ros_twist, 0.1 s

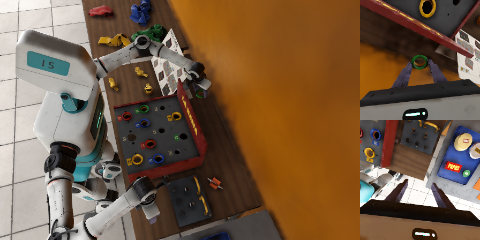R 400 -370 328, 0 0 -100, 49 -87 0, 80. L 634 330 244, 20 26 -94, -79 61 0, 56. Base. Camera 471 -649 1400, 3 56 -83, 100 3 6

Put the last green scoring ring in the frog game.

right_twist: {linear: {x: 0.000, y: 0.000, z: 0.000}, angular: {x: 0.00, y: 0.00, z: 0.00}}
right_gripper: {position: 0.080}
left_twist: {linear: {x: -0.094, y: -0.225, z: 0.143}, angular: {x: 0.03, y: -0.03, z: -0.20}}
left_gripper: {position: 0.046}
cmd_vel: {linear: {x: 0.000, y: 0.000}, angular: {z: 0.00}}
